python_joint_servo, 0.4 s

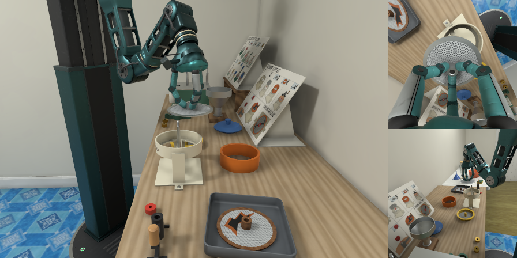R joints 0 6 129 -18 -98 -159, 425 -34 224, 1 1 -100, -87 49 0, 15, tips 0 -15 151, 14 8 151, -14 8 151. Torso joints 755. Base. Camera 845 -573 412, -56 74 -36, 80 60 0
arm.servo_j([0.003, 0.108, 2.250, -0.315, -1.713, -2.777])
arm.gripper.move(0.015)
arm.move_thumb(0.000, -0.015, 0.151)
arm.move_index(0.014, 0.008, 0.151)
arm.move_middle(-0.014, 0.008, 0.151)
torso.move(0.755)
base.move(0.000, 0.000, 0.000)

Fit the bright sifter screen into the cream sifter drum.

arm.servo_j([0.060, 0.005, 2.290, -0.307, -1.654, -2.781])
arm.gripper.move(0.000)
arm.move_thumb(-0.001, 0.004, 0.140)
arm.move_index(-0.011, -0.002, 0.135)
arm.move_middle(0.011, -0.006, 0.134)
